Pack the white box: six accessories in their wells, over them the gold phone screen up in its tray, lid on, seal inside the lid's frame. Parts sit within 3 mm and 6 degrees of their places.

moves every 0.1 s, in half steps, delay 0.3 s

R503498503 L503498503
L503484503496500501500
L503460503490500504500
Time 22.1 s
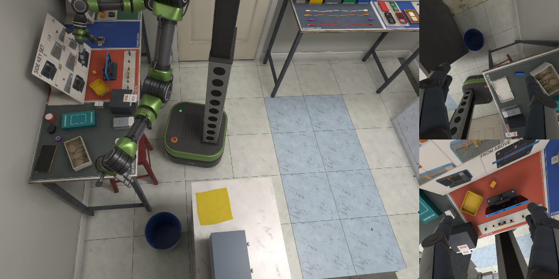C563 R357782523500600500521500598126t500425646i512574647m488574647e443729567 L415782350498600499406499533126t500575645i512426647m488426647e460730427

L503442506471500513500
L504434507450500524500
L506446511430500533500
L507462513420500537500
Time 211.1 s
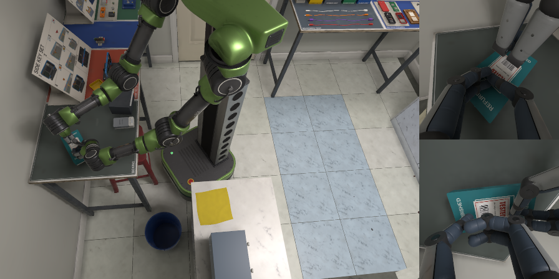C563 R348817408505600493558492419000t500463646i512479606m488479606e418750456 L355818397425563519525500597000t500505644i512496646m488498643e471755391

R507508493
R508508491
R508508489t500502500 L504516504
R508508489t500504500
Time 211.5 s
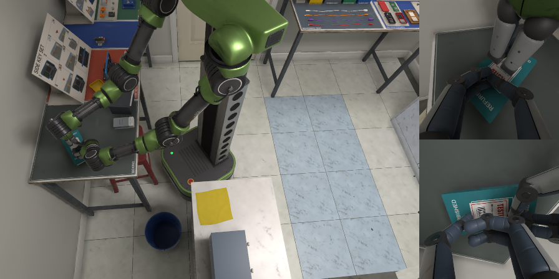C563 R349818407503600495558494418000t500462646i512479606m488479606e418749455 L355818397425563519525501597000t500505644i512496646m488497643e471755391

R508508489t500507499
R510506490t500509499
R508506491t500511499
R510506493t500512500
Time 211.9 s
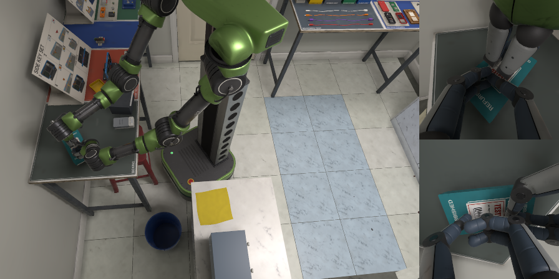C563 R350819405502600496558495418002t500460645i512479606m488479606e418749454 L355818397425563519525501597000t500505644i512496646m488497643e471755391

Rt500514500
Rt500516499
Rt500518498
Rt500520497
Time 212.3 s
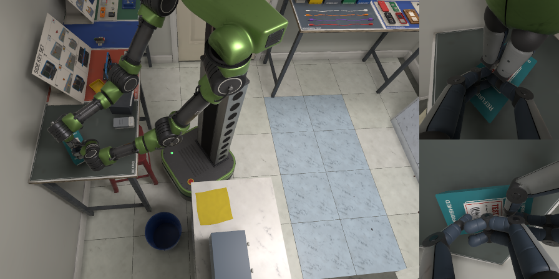C563 R350819405502600496557496418001t500461645i512479606m488479606e418748454 L355818397425563519525501597000t500505644i512496646m488497643e471755391

Rt500521496
Rt500522495
Rt500523494
Rt500518494
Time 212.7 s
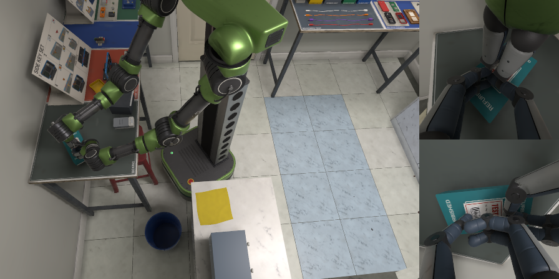C563 R350818405502600496557496418000t500462646i512479606m488479606e418748453 L355818397425563519525501597000t500505644i512496646m488497643e471755391

Rt500514496
R506502494496498496500t500507498
R500496500490498493500t500491503
R496492507481500488500t500485504
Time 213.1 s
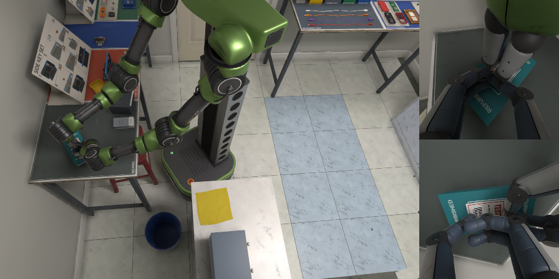C563 R350819405502600496557495418000t500469644i512479606m488479606e418749454 L355818397425563519525501597000t500505644i512496646m488497643e471755391

R493490510474500481500t500481504
R493490513470500477500t500473503
R492492514466500475500t500471501
R493494516464500474500t500470499
